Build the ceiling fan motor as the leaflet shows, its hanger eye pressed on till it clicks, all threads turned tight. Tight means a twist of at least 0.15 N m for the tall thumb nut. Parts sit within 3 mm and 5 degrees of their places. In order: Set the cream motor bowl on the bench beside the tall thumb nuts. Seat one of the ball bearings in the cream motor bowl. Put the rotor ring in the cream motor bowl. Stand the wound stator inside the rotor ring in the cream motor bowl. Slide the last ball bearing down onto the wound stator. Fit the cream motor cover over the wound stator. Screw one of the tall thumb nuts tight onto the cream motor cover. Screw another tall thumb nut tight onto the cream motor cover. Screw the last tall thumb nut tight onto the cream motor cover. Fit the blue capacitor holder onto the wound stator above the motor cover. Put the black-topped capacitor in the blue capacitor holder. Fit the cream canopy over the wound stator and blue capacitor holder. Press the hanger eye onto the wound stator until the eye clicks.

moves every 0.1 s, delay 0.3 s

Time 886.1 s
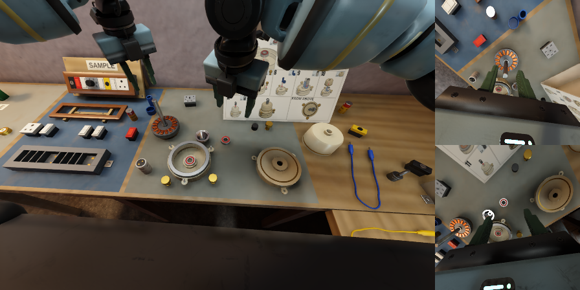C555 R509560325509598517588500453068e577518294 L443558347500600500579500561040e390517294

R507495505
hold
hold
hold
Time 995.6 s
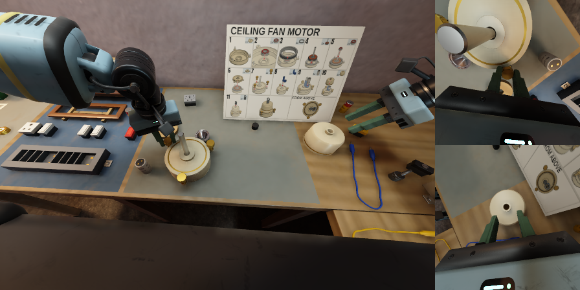C555 R593577325453587515531500595040e636538242 L457588317500600500404500471023e388512291

L500499500500556501500e499505501
L500499500500556501500
L500499500500557501500
L500499500500557501500e500504501
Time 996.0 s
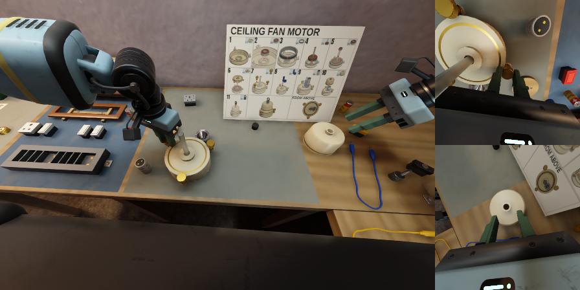C555 R594577325453587515531500595040e636538242 L457588317500600500414500551023e387515291

L500499500500557501500
L501499500500557501500e500503501
L501499500500557500500
L501499500500557500500e499502500
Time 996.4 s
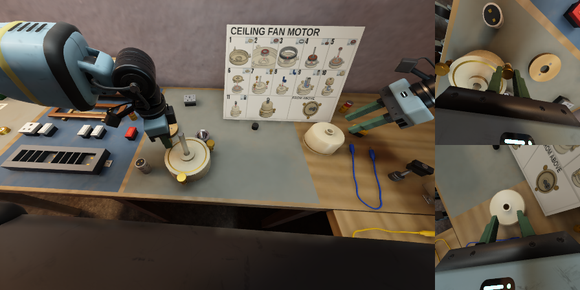C555 R594578325453587515531500595040e636538242 L457588317500600500480500598023e387517292

L500499500500557500500
L500499500499556501500
L501499500500556501500e500504501
L501499500500557501500
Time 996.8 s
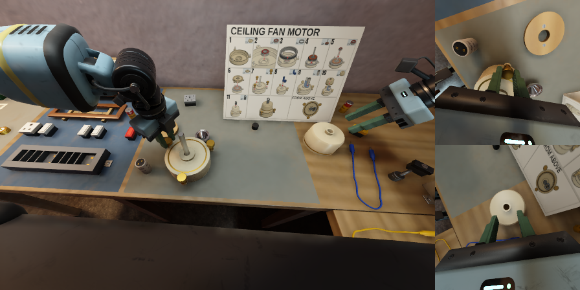C555 R594578325453587515531500595040e636538242 L457588317500600500560500580023e386519292

L501499500500557501500e501502501
L501499500499557501500
L501499500499557501500e501500501
L501499500500557501500
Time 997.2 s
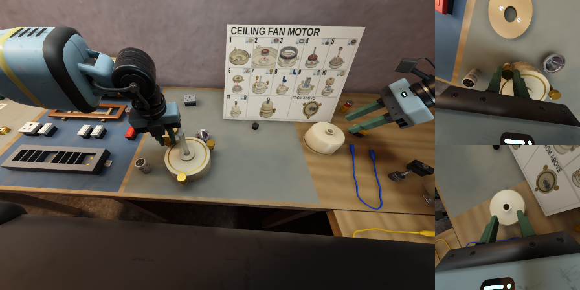C555 R594577325453587515531500595040e636538242 L457588317500600500600500510023e386521292

L501499500500553500500
L501499500500534500500
hold
hold
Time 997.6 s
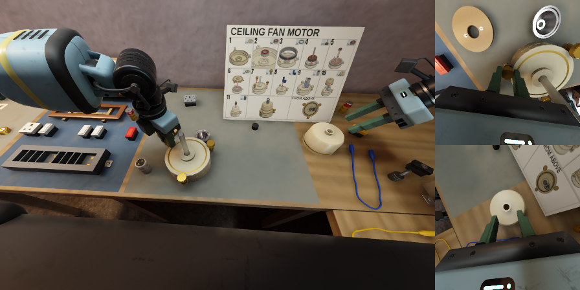C555 R594578325453587515531500595040e636538242 L457588317500600500574500433023e386522292

hold
L501499500500498500510
L501499500500493500509
L500499499500475500500e502496500
L500500499500456500500
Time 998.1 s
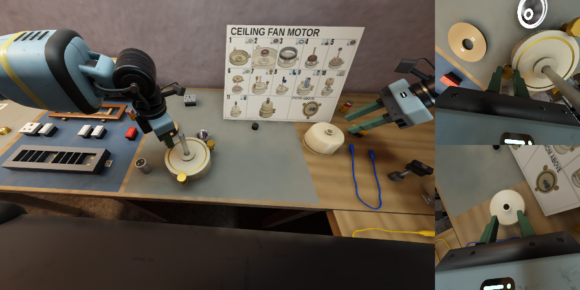C555 R594578325453587515531500595040e636538242 L457588318500600500559500419023e385523292

L500500500500447500500
L500500500500446500500e502494500
L499501500500446500500
L500500500501446500500
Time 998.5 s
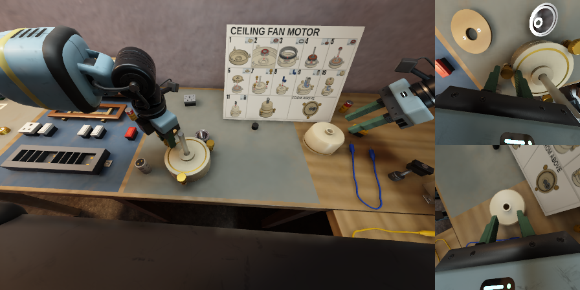C555 R593578325453587515531500595040e636538242 L457587317500600500583500444032e386522292

L500501500500446500500e501497500
L500500500500447500500
L500499500500446500500e500494499
L500499500501446499500
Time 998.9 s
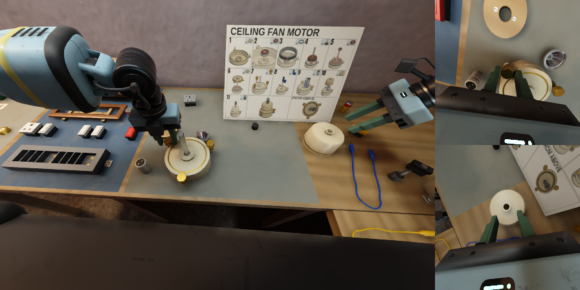C555 R593578325453587515531500595040e636538242 L457588317500600500598500521032e386521292

L500500500501446500500
L500501500500446500500e500494499
L500500500500446499500
L500499500501446500500
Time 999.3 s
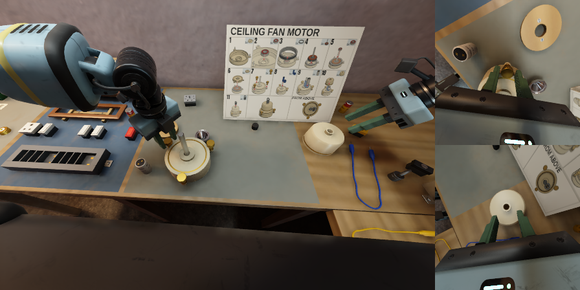C555 R593578325453587515531500595040e636538242 L457588318500600500554500584032e386519292

L500500499500446500500e500495499
L500500500500446500500
L500500501500447500500e500495499
L500500500501447500500
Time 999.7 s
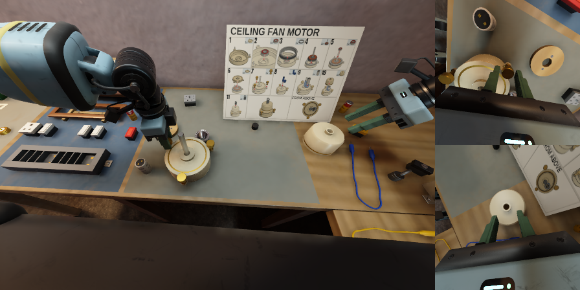C555 R593578325453587515531500595040e636538242 L457588317500600500478500597032e387517292

L500500500501446500500e502493499
L500500500500446500500
L500500500500446499500e502494499
L500500500500446500500
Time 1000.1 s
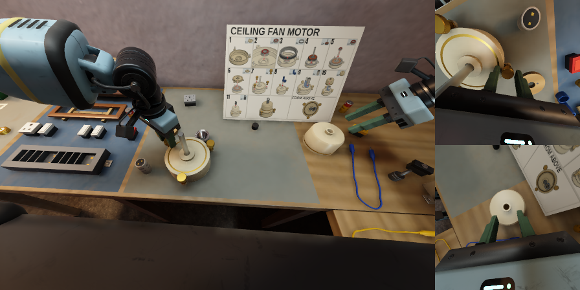C555 R593578325453587515531500595040e636538242 L457588317500600500415500553032e387515292

L500500500500446500500
L500500500501450500488e502493499
L500500500501470500500
L500500500500495500500
